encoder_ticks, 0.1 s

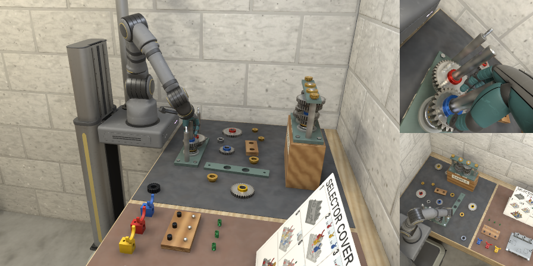R joints 88 14 47 132 28 58 -132, 299 -98 919, 0 0 -100, 31 95 0, 39, tips 13 13 104, 20 65 105, 5 65 105. Torso joints 555. Base. Camera 585 -1289 1478, -19 89 -41, 98 20 0
3054,2207,2587,3546,2371,2702,551,39,13,13,104,20,65,105,5,65,105,555,0,0,2048

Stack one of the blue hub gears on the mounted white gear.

3062,2181,2594,3542,2386,2729,550,40,13,13,104,20,65,105,6,65,105,555,0,0,2048
